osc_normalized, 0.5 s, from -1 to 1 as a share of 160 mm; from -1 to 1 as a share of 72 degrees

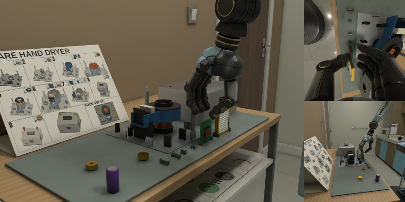R 551 -56 109, 26 4 -97, 96 12 26, 18, tips 0 -21 176, 30 20 178, 0 20 178, -30 20 178. Camera 14 625 339, 73 -64 -24, -66 -75 -1

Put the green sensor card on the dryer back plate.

[0.002, 0.000, -0.173, 0.001, 0.001, 0.007, 0.77, 0.000, 0.000, 0.000, 0.000, 0.000, 0.000, 0.000, 0.000, 0.000, 0.000, 0.000, 0.000]
